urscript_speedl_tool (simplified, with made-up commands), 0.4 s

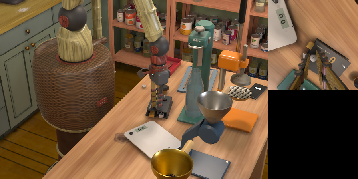R 95 1059 1559, 1 100 -1, -37 2 93, 18. Camera 1116, 0 53 85, 100 1 0

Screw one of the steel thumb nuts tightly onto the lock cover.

speedl(in_tool([0.001, -0.002, 0.000, 0.01, 0.01, 2.10]), a=5)
rq_move(231)
